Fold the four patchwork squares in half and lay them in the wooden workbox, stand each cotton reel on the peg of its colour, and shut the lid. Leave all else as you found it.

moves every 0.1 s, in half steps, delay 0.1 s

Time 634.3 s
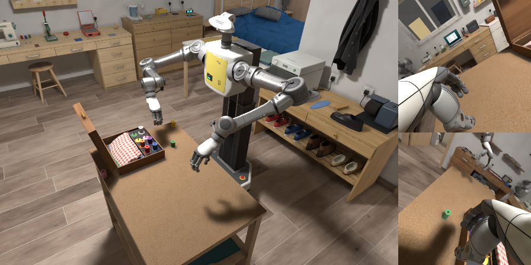C536 R439727593500600499540499408045t514520634i525581636m507582636r489581631e412684703 L504714481489599500578509562050t513482634i525417636m507417635r489416631e610633518

R536512565
R534514564
R534516564
R534518564
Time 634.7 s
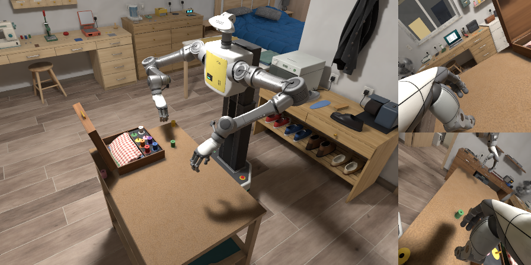C536 R446729606500600499540499408045t514520634i525581636m507582636r489581631e414687715 L504714481489599500578509562050t513482634i525417636m507417635r489416631e610633518

R534520564
R532524563
R532532560
R530540552
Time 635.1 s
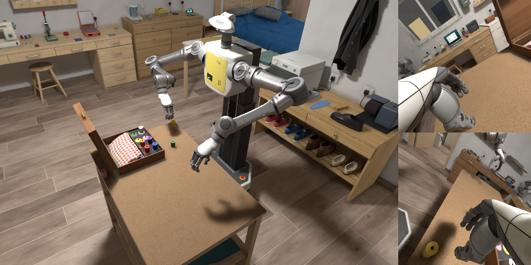C536 R454734620500600499540499408045t514520634i525581636m507582636r489581631e418690727 L504714481489599500578509562050t513482634i525417636m507417635r489416631e610633517

R522552539
R514558526
R505558513
R502550504
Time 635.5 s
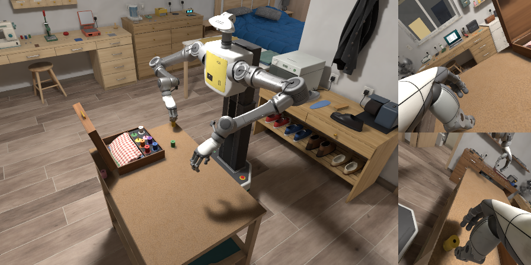C536 R459745628500600500540499408045t514520634i525581636m507582636r489581631e424696735 L504714482489599500578509562050t513482634i525417636m507417635r489416631e610633517

R501538503
R501524503
R501510503
R502502501
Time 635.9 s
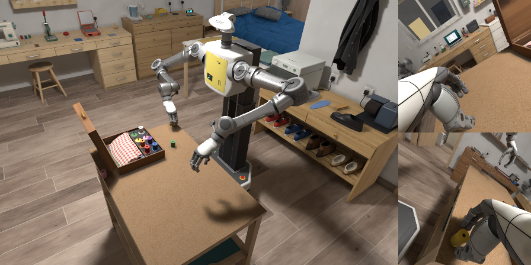C536 R459753629501600500540500408045t514520634i525581636m507582636r489581631e427700736 L504714481489599500578509562050t513482634i525417636m507417635r489416631e610633517

hold
hold
Rt501504500i500496500m500497500r500498500
Rt501506500i500494500m500494500r500495500
Ri500494500
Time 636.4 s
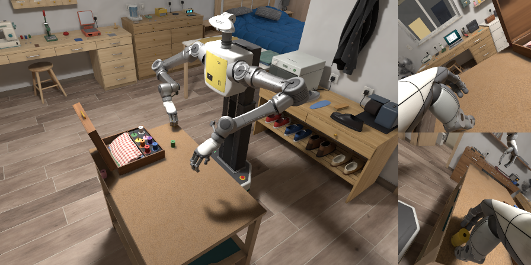C536 R459754629500600500540500409044t514520634i525581636m507581636r489581631e427700736 L504714481489599500578509562050t513482634i525417636m507417635r489416631e610633517

Rt501504500i500493500m500494500r500495500
Rt501504500i500493500m500494500r500496500
Ri500493499m500494499r500496500
Rt501504500i500493499m500494499r500496500
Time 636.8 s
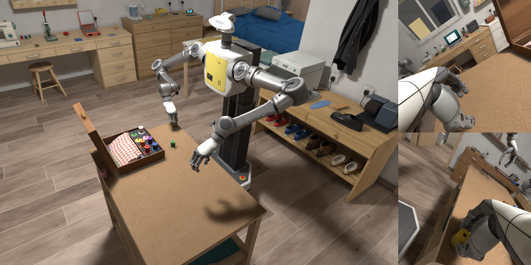C536 R459754629500600500540500409029t515527634i525571636m507573636r489575631e427700736 L504714481489599500578509562050t513482634i525417636m507417635r489416631e610633517

Rt500499500i500499500m500495500r500496500
Rm500495500r500496500
Rt501506499i499497499m500500499r500494500
Rt501513497i499494498m500500499r500494500
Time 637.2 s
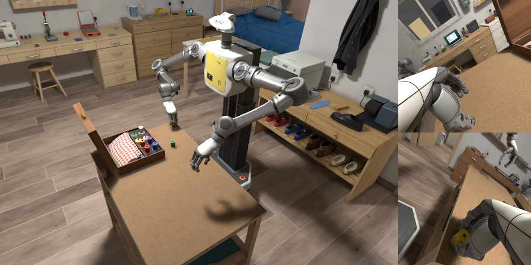C536 R459754629500600500540500409026t515526634i525569636m507568636r489570631e427700736 L504714481489599500578509562050t513482634i525417636m507417635r489416631e610633517

Rt501511498i499495499m500501499
Rt501510498i499494498m500498499
Rt501509498i499493498
Rt500509498
